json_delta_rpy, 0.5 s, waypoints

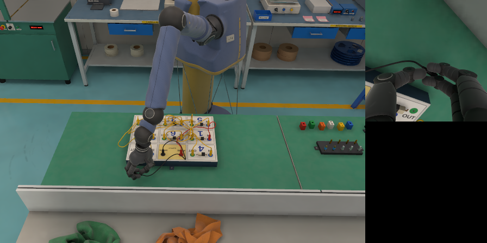R 434 -1075 44, -8 -13 -99, -24 -96 15, 0, tips 0 -11 159, 15 10 162, -15 2 157. Base. Camera 1166 -1551 1194, -50 53 -68, 71 70 2

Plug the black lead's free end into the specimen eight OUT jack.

{"arm": {"position": {"x": 1.0, "y": -1.3, "z": -37.0}, "rotation": {"roll": 0.5, "pitch": 3.3, "yaw": 2.0}, "thumb": {"thumb_x": 0.0, "thumb_y": 9.8, "thumb_z": -5.8}, "index": {"index_x": 0.0, "index_y": -14.1, "index_z": -6.9}, "middle": {"middle_x": 0.0, "middle_y": -1.7, "middle_z": -0.3}}}
